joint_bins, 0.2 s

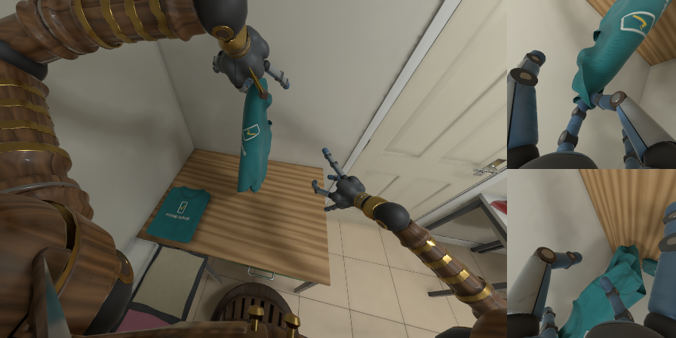R joints 94 59 -112 138 33 -40 -67, 610 -207 1184, 75 47 -47, -53 84 0, 56, tips 0 -38 179, 146 0 157, 0 38 179, -140 0 163. L joints 50 110 -65 128 71 -89 74, 675 128 1563, 76 0 -64, -64 14 -76, 0, tips 0 9 178, 116 0 177, 7 -8 180, -116 0 177. Torso joints 538. Base. Head 11 49. Camera 112 13 1779, 64 12 -76, 18 -98 0

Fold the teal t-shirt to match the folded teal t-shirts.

128 128 128 128 128 128 128 73 128 128 128 128 128 128 128 128 128 128 128 128 128 128 128 128 128 128 128 0 128 128 128 128 128 128 128 128 128 128 128 128 142 128 128 128 128 128
